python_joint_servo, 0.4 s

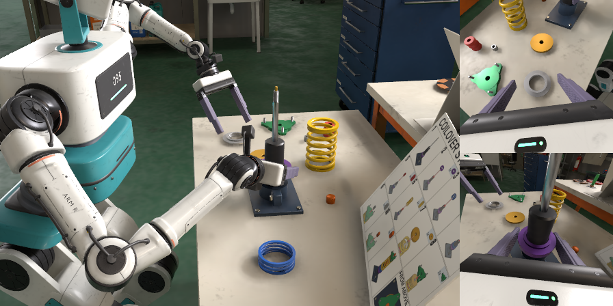R joints 44 28 -51 101 -103 46 -26, 509 73 77, 27 87 -42, 95 -30 0, 89. L joints 50 116 -74 130 -64 31 -40, 354 379 53, 49 -37 -79, -60 -80 0, 112. Torso joints 203. Base. Camera 574 -985 670, -15 87 -46, 99 16 -2
right.servo_j([0.760, 0.492, -0.897, 1.769, -1.806, 0.794, -0.460])
right.gripper.move(0.089)
left.servo_j([0.880, 2.028, -1.285, 2.261, -1.117, 0.539, -0.690])
left.gripper.move(0.112)
torso.move(0.203)
base.move(0.000, 0.000, 0.000)

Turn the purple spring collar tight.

right.servo_j([0.746, 0.539, -0.874, 1.782, -1.748, 0.801, -0.508])
left.servo_j([0.879, 2.027, -1.285, 2.259, -1.117, 0.539, -0.689])
